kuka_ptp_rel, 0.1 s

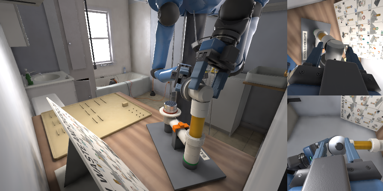R joints -18 -25 135 -71 -37 145, 476 -223 1130, 95 -29 9, 4 -17 -98, 50. L joints -37 44 88 6 -104 56, 578 -189 1137, 31 -36 -88, 21 -88 43, 64. Torso joints 720. Base. Camera 925 -356 1268, -92 0 -39, 0 100 -1

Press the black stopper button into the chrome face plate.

R: PTP_REL {A1 -0.65, A2 -2.33, A3 2.05, A4 -0.77, A5 -0.51, A6 0.71}
L: PTP_REL {A1 0.94, A2 -1.19, A3 3.66, A4 1.97, A5 -0.31, A6 0.64}
